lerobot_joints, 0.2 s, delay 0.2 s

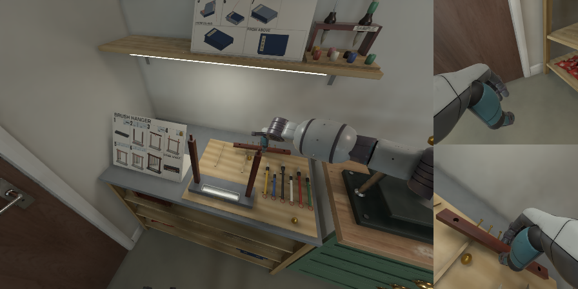R joints 76 48 -87 90 37 -59 71, 779 -288 878, 0 -2 -100, 97 -23 0, 20, tips 22 37 153, 30 77 155, 6 78 154. L joints -6 24 -43 67 -42 -61 155, 216 324 365, 26 1 -97, -25 -97 -7, 40, tips 21 -27 153, 30 -88 154, 6 -88 155. Torso joints 554. Base. Camera 130 -2 1538, 72 -2 -70, -3 -100 0
{"right_j1.pos": 75.6, "right_j2.pos": 48.4, "right_j3.pos": -86.7, "right_j4.pos": 90.2, "right_j5.pos": 36.7, "right_j6.pos": -58.8, "right_j7.pos": 71.1, "right_grip.pos": 17, "right_thumb_x.pos": 21.6, "right_thumb_y.pos": 36.7, "right_thumb_z.pos": 152.6, "right_index_x.pos": 30.0, "right_index_y.pos": 76.6, "right_index_z.pos": 154.5, "right_middle_x.pos": 5.8, "right_middle_y.pos": 77.7, "right_middle_z.pos": 154.4, "left_j1.pos": -5.9, "left_j2.pos": 23.6, "left_j3.pos": -42.9, "left_j4.pos": 67.3, "left_j5.pos": -42.1, "left_j6.pos": -61.2, "left_j7.pos": 155.1, "left_grip.pos": 34, "left_thumb_x.pos": 21.5, "left_thumb_y.pos": -27.4, "left_thumb_z.pos": 153.4, "left_index_x.pos": 29.7, "left_index_y.pos": -88.5, "left_index_z.pos": 154.4, "left_middle_x.pos": 6.0, "left_middle_y.pos": -87.9, "left_middle_z.pos": 154.9, "t1.pos": 553.8, "forward.pos": 0.0, "left.pos": 0.0, "turn_left.pos": 0.0}

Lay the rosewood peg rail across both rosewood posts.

{"right_j1.pos": 81.9, "right_j2.pos": 51.9, "right_j3.pos": -88.9, "right_j4.pos": 96.9, "right_j5.pos": 50.2, "right_j6.pos": -52.1, "right_j7.pos": 45.3, "right_grip.pos": 4, "right_thumb_x.pos": 25.6, "right_thumb_y.pos": 72.8, "right_thumb_z.pos": 138.6, "right_index_x.pos": 29.0, "right_index_y.pos": 53.1, "right_index_z.pos": 145.0, "right_middle_x.pos": 5.8, "right_middle_y.pos": 65.7, "right_middle_z.pos": 149.4, "left_j1.pos": -5.9, "left_j2.pos": 23.6, "left_j3.pos": -42.9, "left_j4.pos": 67.5, "left_j5.pos": -42.1, "left_j6.pos": -61.2, "left_j7.pos": 155.1, "left_grip.pos": 34, "left_thumb_x.pos": 21.6, "left_thumb_y.pos": -27.3, "left_thumb_z.pos": 153.5, "left_index_x.pos": 29.7, "left_index_y.pos": -88.0, "left_index_z.pos": 154.6, "left_middle_x.pos": 5.9, "left_middle_y.pos": -88.2, "left_middle_z.pos": 154.5, "t1.pos": 552.9, "forward.pos": 0.0, "left.pos": -0.1, "turn_left.pos": 0.0}
